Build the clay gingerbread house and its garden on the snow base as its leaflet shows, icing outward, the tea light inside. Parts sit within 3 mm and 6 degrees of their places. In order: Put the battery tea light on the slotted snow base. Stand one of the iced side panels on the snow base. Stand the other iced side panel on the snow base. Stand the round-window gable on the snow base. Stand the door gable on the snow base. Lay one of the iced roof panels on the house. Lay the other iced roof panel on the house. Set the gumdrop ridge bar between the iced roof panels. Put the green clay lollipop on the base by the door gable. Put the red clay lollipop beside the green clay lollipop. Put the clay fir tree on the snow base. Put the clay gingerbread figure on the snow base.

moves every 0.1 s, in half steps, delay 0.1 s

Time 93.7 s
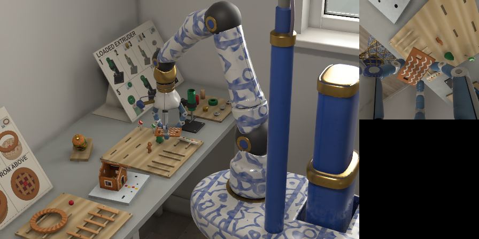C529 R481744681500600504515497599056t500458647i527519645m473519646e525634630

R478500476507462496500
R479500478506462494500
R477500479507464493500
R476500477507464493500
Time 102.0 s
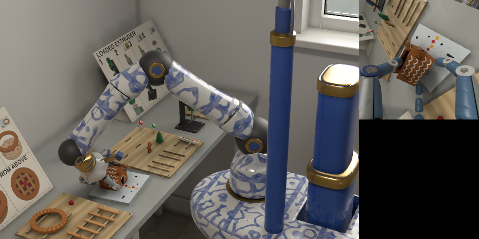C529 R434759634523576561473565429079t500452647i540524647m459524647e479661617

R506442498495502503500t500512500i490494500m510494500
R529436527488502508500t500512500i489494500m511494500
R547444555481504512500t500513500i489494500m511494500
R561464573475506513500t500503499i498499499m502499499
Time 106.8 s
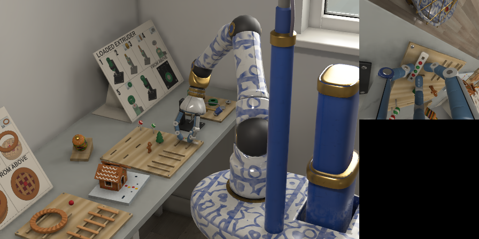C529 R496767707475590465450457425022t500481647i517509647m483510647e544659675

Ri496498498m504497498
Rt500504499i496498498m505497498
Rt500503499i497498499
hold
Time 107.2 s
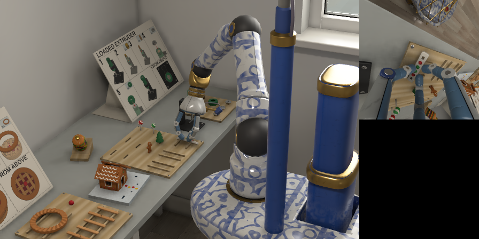C529 R496767707475590465450457425014t500484646i512507645m487508645e544659675

hold
R500490500
R498480497i499499500
R485470484504500500500t500501500i499499500
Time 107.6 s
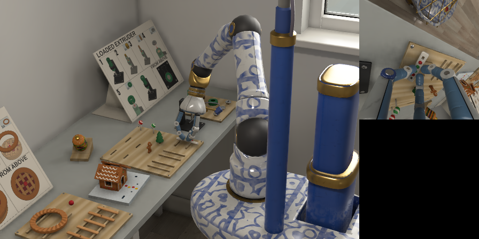C529 R496766707475590465450457425011t500485645i511507645m489508645e544659675

R469464466508498497500t500498501i503502502m496501502
R451468446513494494500
R438474433515492493500
R432476427516492492500t500499501
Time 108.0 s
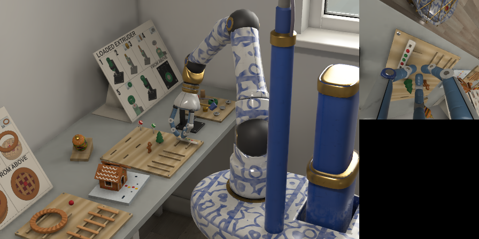C529 R490759700477593470450463422013t500485646i512507646m487507646e541651667

R431476425516494492500
R430476424516494492500
R430478424516492492500
R431478425516492492500
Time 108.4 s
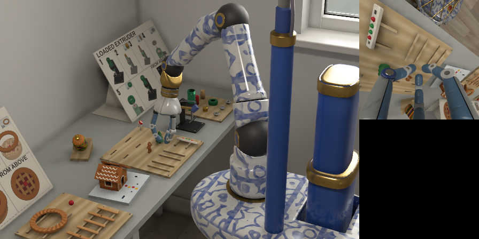C529 R475755684484597481452476416015t500484647i513508646m486507646e532643654

R432478427516492492500
R429476426516492492500
R429478426515492490500
R430478424515494490500
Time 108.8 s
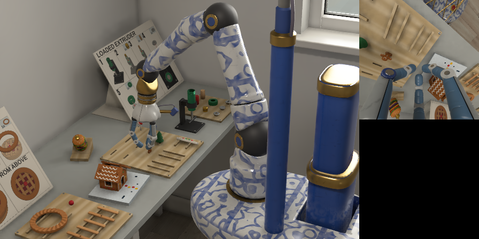C529 R460750668491599492456489411015t500484647i513508646m486507646e523639643

R431478425515494490500
R432478427515492490500
R434482430515492490500
R442488439515494493500
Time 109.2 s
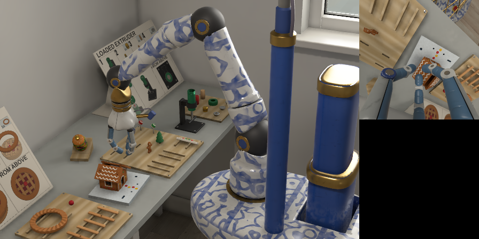C529 R446745652499600503461503408015t500484647i513508646m486507646e513639635

R455496452511496495500
R476506473505496497500
R491514489
R496512498
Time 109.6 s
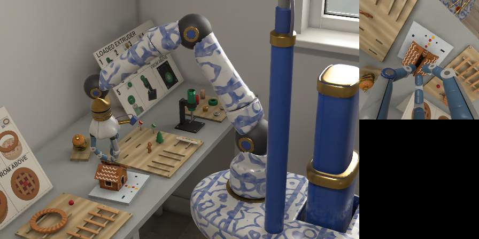C529 R437745642504599511464512407015t500484647i513508646m486507646e505642632

hold
R500500500
hold
hold
hold
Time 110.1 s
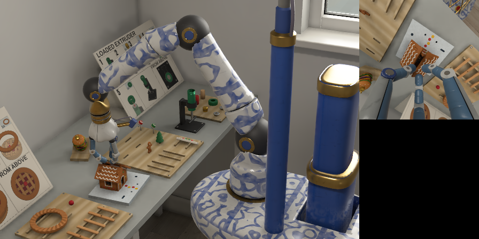C529 R436746641504599511465511407015t500484647i513508646m486507646e504643632

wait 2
R501494502
R505488504500502500500t500498500i503502500m498502500
R512490511498508501500t500492500i508504500m493505500
R520494520496514505500t500487500i512507500m488507500
R529500531494518506500t500484500i515508500m485508500
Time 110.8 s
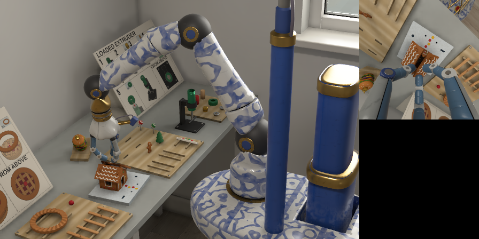C529 R437745643504599510462511408021t500481647i516509646m484509646e505642632

R536504538494522506500t500483500i516509500m484509500
R540508544493524507500t500482500i516509500m484509500
R543510546490526506500t500482500i516510500m484510500
R543508546490526506500t500483500i516510500m484510500
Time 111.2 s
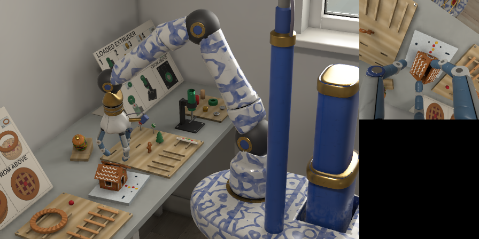C529 R444745650500600506448505415063t500460647i534519646m466519647e512639634

R543508546492526505500t500485500i515509500m485509500
R543508546492526505500
R543508546490526504500
R542508544490526504500
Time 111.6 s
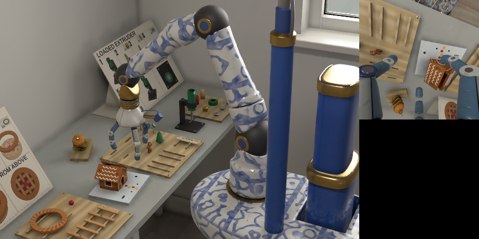C529 R454747660496600499432496426104t500440647i552530647m448530647e518638636

R542510544490526504500
R542510547489526505500
R542510547488526503500
R543510546489526502500
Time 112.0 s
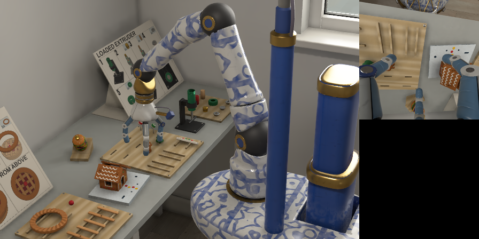C529 R462749670491599493420489442107t500439647i553531647m447531647e522638641

R543508546489526502500
R543508546489526502500
R542510544489526502500
R542510544488524500500
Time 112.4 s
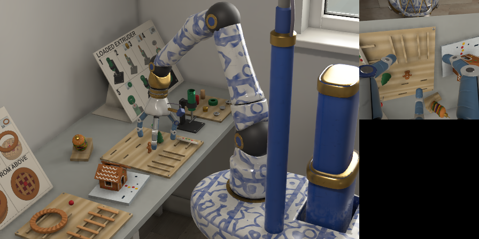C529 R472751680488598486410483460107t500439647i553531647m447531647e526639646

R542508544488524500500
R541510545488526500500
R543510546488526500500
R542510547488526500500
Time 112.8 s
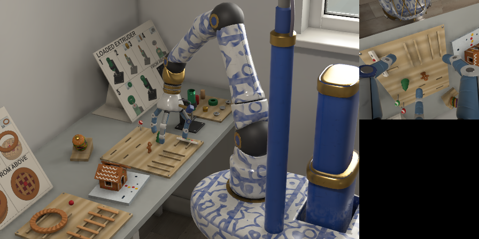C529 R481753690484597480404480479107t500439647i553531647m447531647e529642652

R543508546487524499500
R541508542487524499500
R537510540489522498500
R529514531492518498500
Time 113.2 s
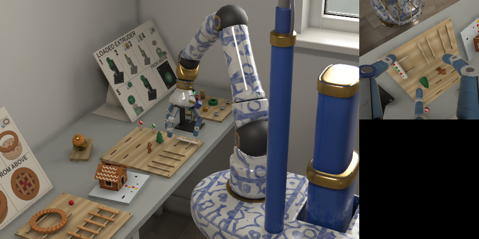C529 R489755700480594474402479499107t500439647i553531647m447531647e533646660

R520518520493514500500
R510518508494508499500
R501514502
R499508498
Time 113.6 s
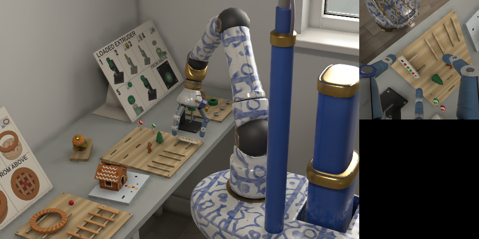C529 R494758704477593471403480510107t500439647i553531647m447531647e534650665

hold
hold
hold
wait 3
R499504498500498500500
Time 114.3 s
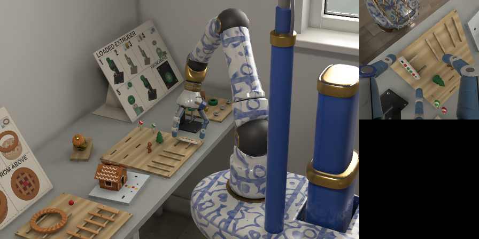C529 R494760704478593471403480511107t500439647i553531647m447531647e534650665

R497506495500494500500
R497510492498490501500
R496512490498490501500
R496516490500492500500
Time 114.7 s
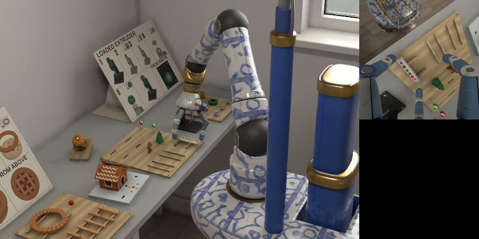C529 R494761703479593469402480506107t500439647i553531647m447531647e533651666

R495518492
R496518493
R497514495
hold
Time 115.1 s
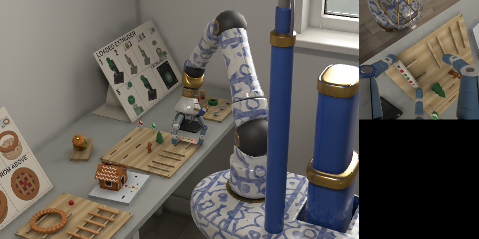C529 R493765701480593468402480503107t500439647i553531647m447531647e532652667

R500502500
Rt500504500i498498500m502499500
Rt500506500i496497500m507496500
Rm504497500
Rt500502500i495498500m504497500
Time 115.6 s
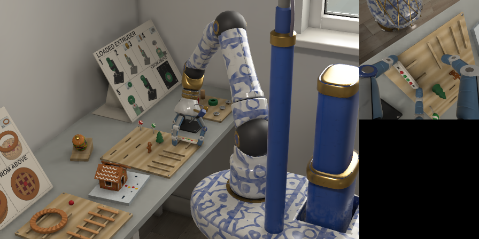C529 R492766701480593469402480503099t500443647i551529647m450529647e532653668

Rt500496500i495498500m500499500
Rt500497500i499499500m501499500
Rt500502500i496497500m506497500
Rt500509500i490494500m512493500
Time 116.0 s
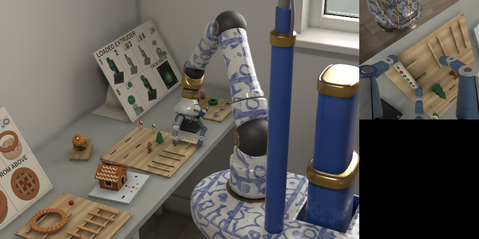C529 R492766701480593469402480503097t500441647i547527647m451528647e532653668

Rt500511499i487493499m514492499
Rt500510499i491495499m511492499
Rt500513499i493496499m511489498
Rt500509500i499499500m506489499
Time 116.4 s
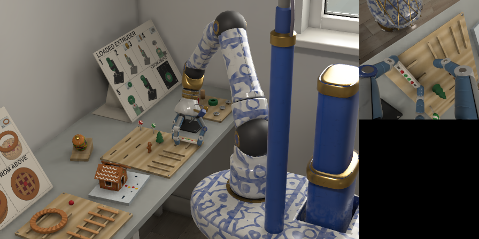C529 R493766701480593469402480503083t500444647i535520646m457529647e532653668

Rt500507500i503502501m503490500
Rt500506500i505503501m502491500
Rt500505500i506503501m501493500
R500498500t500504500i505503500m502495500
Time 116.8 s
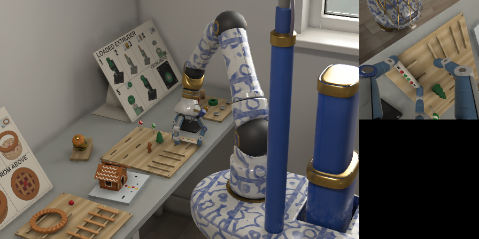C529 R493766701480593469402480503085t500444647i537521646m455528647e532653668

R500494500i504502500m502496500
R500488500t500503500i503502500
R500478500t500506500i498499499m506493499
R500472500t500509500i494496499m510490499
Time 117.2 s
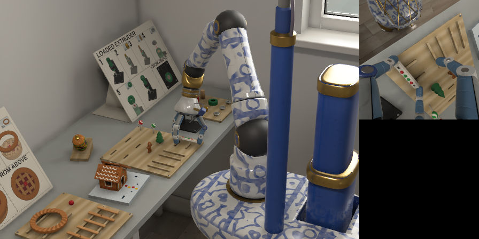C529 R492764701480593469402480503090t500444646i542524647m454528647e532652667

R500476500t500511500i491495499m512489499
R500482500t500509500i496498500m509490499
R500490500t500507500i501501500m506491499
Rt500505500i504503501m504492500
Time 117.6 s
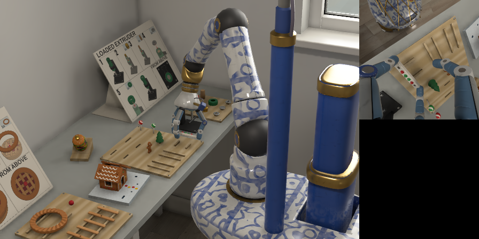C529 R493759701480593469402480503083t500444647i535520646m456528647e533650665

Ri505503501m503493500
Rt500504500i504502501m502494500
Rt500503500i504502500m502495500
hold
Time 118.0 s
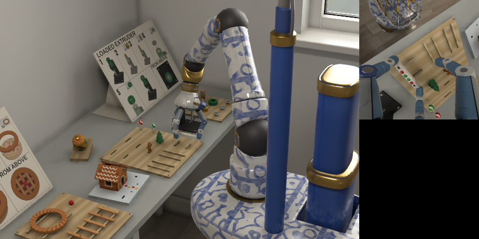C529 R493759701480593469402480503088t500444647i540523647m454528647e533650665

Rt500504500i501500500m504494500
Rt500507500i496497499m509492499
Rt500510500i492495499m512490499
hold
Rt500508500i498499500m508490499
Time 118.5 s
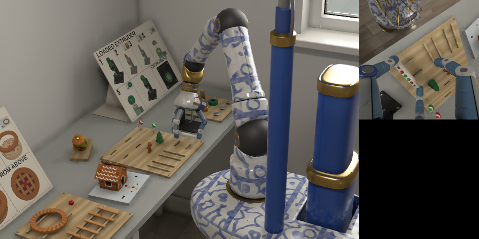C529 R493759701480593469402480503084t500444647i537521646m456528646e533650665

R500498500t500506500i503502501m504492500
R499490498t500504500i505503501m502493500
R496478498i505503500m502494500
R489458490503498501500t500503500i504503500m502494500
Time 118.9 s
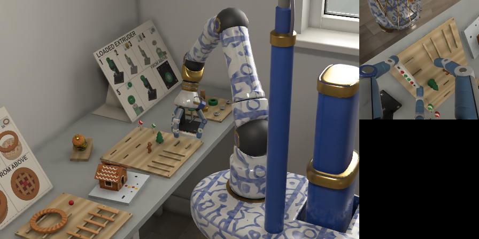C529 R492758701480593469402480503086t500444647i538522647m455529647e533649664

R481442481504498500500i503502500m502495500
R464442459510498496500m503495500
R446454442516496495500t500506500i497498500m508492500
R436474429519496493500t500510500i493496499m512490499
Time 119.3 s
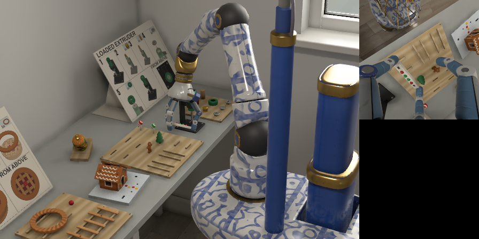C529 R487747695482595474402481500090t500444647i542524647m454528647e532643655

R432488423521496492500i492495499m512489499
R429496422519496493500t500509500i496498500m509490499
R429498422519494493500t500507500i502501500m505491499
R429500422521494492500t500505500i505503501m503492500
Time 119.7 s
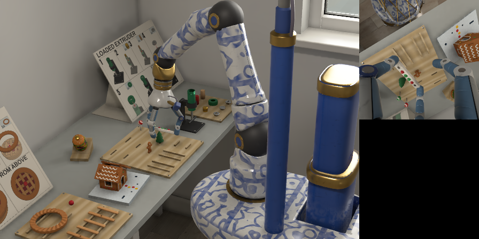C529 R472745678488599488401488495083t500444647i535520646m456528647e528637641

R427498423521496492500t500504500m502493500
R427498423521496492500i504502500m502494500
R428498425521494492500t500503500i503502500m503495500
R428500420521494492500
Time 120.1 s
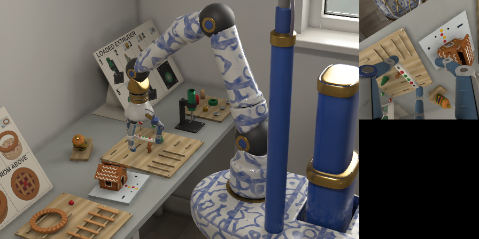C529 R457745662495600503401496490088t500444647i540523647m454528647e521635632

R429500422521496492500t500505500i499500500m506493500
R430500424521496492500t500508500i495497499m510491499
R432502427519496493500t500510500i493496499m511490499
R444510438516496495500t500509500i495497500
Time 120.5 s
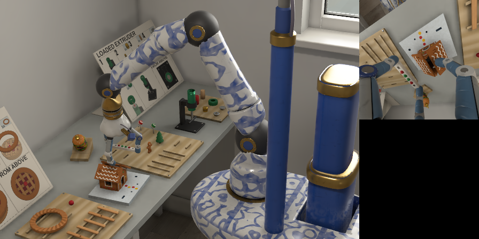C529 R444745647501599516401503487088t500444647i540523646m454528647e510638626

R459516455511498495500t500507500i501500500m506491499
R477520475508498497500t500505500i504502501m504492500
R491520489t500504500i505503501m503493500
R499514498i504502500m502494500
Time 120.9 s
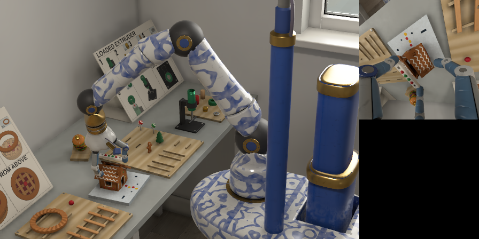C529 R434748637505597525401509486086t500444647i538522646m455528647e500643622

Rt500503500i503502500m502495500
hold
Rt500506500i499499500m506493500
Rt500509500i494497499m510490499
Rt500510500i493496499m511490499
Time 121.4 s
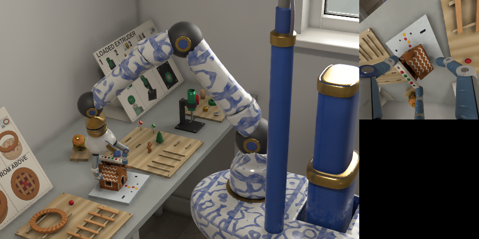C529 R434750637504597525401508485089t500444647i541524647m454528647e499644622

Rt500509500i496498500m510490499
Rt500507500i501500500m506491499
Rt500505500i504502501m504492500
Rt500504500i505503501m503493500
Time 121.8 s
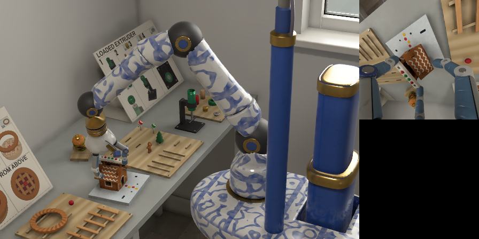C529 R434750637504597525401508485084t500445647i536521646m455528647e499644622

Rm503494500
Rt500503500i503502500m503495500
R500504500501504497500
R500506500502506496500t500505500i499500500m505493500
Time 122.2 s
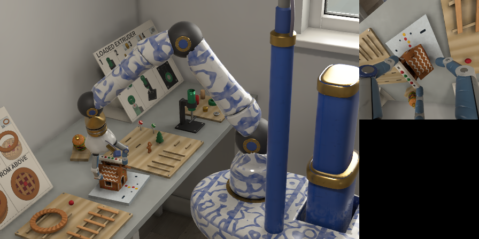C529 R434750637504597525401508485088t500444647i541523647m454528647e499644622

R500506500t500508500i495497499m509491499
R500504500500502500500t500509500i493496499m511489499
R500504500i495497499m509490499
R500504500t500507500i501500500m506491500
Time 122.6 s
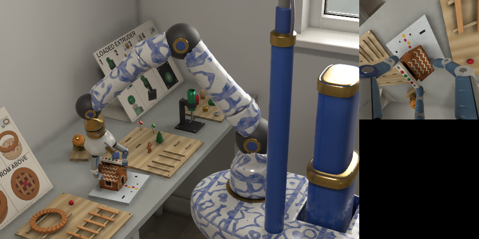C529 R434751637507596525401510489084t500444647i536521646m455528647e497645621

R500504500t500506500i504502501m504492500
R500504500t500505500i505503501m503493500
Rt500504500i504502500m503494500
Rt500503500i503502500m503495500
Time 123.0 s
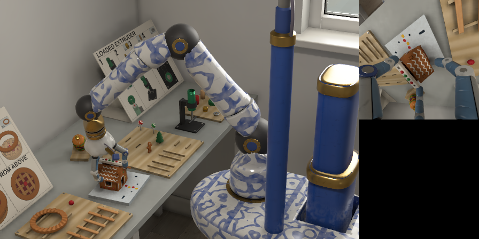C529 R434752637507596525401510489087t500444647i540523647m454528647e497645621

R501500502t500504500
Rt500507500i497499500m507492499
R500500500t500509500i494496499m510490499
Rt500510500i493496499m511489499
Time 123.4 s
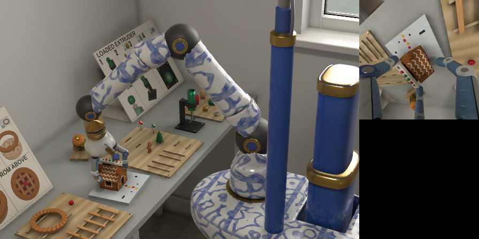C529 R434752637507596525401510489088t500444647i540523647m455528647e497645622

Rt500508500i497498500m508491500
Rt500506500i502501501m505492500
Rt500505500i504503501m503493500
Rt500504500i505503500m503494500
